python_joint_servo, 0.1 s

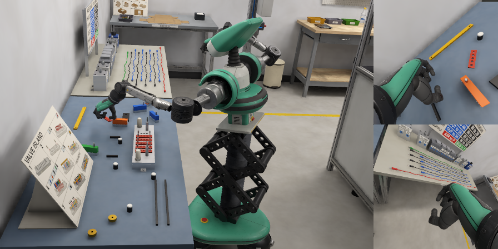R joints 92 110 -52 123 100 -78 17, 375 -422 224, 0 1 -100, 100 0 0, 12, tips 17 27 106, 17 66 108, 6 43 74, -10 40 66, -21 40 59. L joints 75 87 -62 98 74 -61 38, 534 473 66, 1 -13 -99, -94 -35 3, 18, tips 17 -24 106, 17 -70 108, 6 -43 74, -10 -40 66, -22 -39 59. Torso joints 212. Base. Camera -523 1863 897, 36 -82 -44, -90 -43 7
right.servo_j([1.602, 1.925, -0.909, 2.145, 1.743, -1.365, 0.301])
right.gripper.move(0.012)
right.move_thumb(0.017, 0.027, 0.106)
right.move_index(0.017, 0.066, 0.108)
right.move_middle(0.006, 0.043, 0.074)
right.move_ring(-0.010, 0.040, 0.066)
right.move_little(-0.021, 0.040, 0.059)
left.servo_j([1.308, 1.510, -1.089, 1.717, 1.299, -1.056, 0.656])
left.gripper.move(0.018)
left.move_thumb(0.017, -0.024, 0.106)
left.move_index(0.017, -0.070, 0.108)
left.move_middle(0.006, -0.043, 0.074)
left.move_ring(-0.010, -0.040, 0.066)
left.move_little(-0.022, -0.039, 0.059)
torso.move(0.212)
base.move(0.000, 0.000, 0.000)

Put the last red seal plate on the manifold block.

right.servo_j([1.602, 1.925, -0.910, 2.144, 1.743, -1.363, 0.300])
right.gripper.move(0.013)
right.move_thumb(0.017, 0.028, 0.106)
right.move_index(0.017, 0.066, 0.107)
right.move_ring(-0.010, 0.039, 0.066)
right.move_little(-0.021, 0.040, 0.060)
left.servo_j([1.431, 1.323, -1.182, 1.714, 1.002, -1.292, 1.086])
left.move_middle(0.006, -0.044, 0.074)
left.move_ring(-0.010, -0.041, 0.066)
left.move_little(-0.021, -0.039, 0.059)
